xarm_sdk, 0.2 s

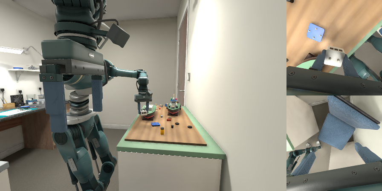R 356 -579 264, 0 0 -100, 0 -100 0, 110. L 391 53 103, 0 0 -100, -91 -42 0, 44. Base. Camera 502 -806 330, -13 98 -13, 99 13 0
right.set_servo_cartesian([355.6, -579.5, 263.9, -180.0, -0.1, 0.1])
right.set_gripper_position(850)
left.set_servo_cartesian([390.9, 52.6, 102.7, 179.9, -0.3, -65.4])
left.set_gripper_position(339)
base.move(0.0, 0.0, 0.0)

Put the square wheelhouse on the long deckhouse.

right.set_servo_cartesian([355.5, -579.4, 264.1, -180.0, -0.1, 0.1])
left.set_servo_cartesian([398.1, 105.2, 124.8, 180.1, -0.1, -74.2])
left.set_gripper_position(263)
